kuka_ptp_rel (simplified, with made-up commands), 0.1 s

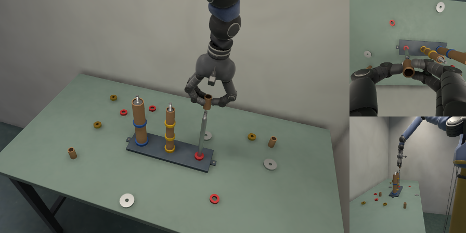R joints 36 135 -97 115 -30 15 46, 40 -858 311, 4 2 -100, 87 49 5, 15, tips 0 -21 158, 15 16 160, -15 18 160. Torso joints 848. Base. Camera -330 -358 859, 51 -49 -71, -68 -74 2

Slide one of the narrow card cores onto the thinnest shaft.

PTP_REL {A1 0.50, A2 -0.36, A3 -0.54, A4 -0.09, A5 0.23, A6 -0.53, A7 -0.11}
GRIP(0.2)
